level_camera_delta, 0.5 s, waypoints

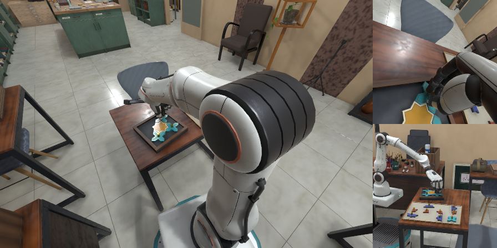R -140 554 586, 3 100 4, -5 -4 100, 3, tips 21 56 177, 34 78 178, 9 82 178, -14 58 89, -30 56 81. Base. Camera 612, 0 73 69, 100 0 0

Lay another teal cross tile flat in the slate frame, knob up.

R500503500500500500505t500498500i500503500m500503500r500500500l500500500 B500500500
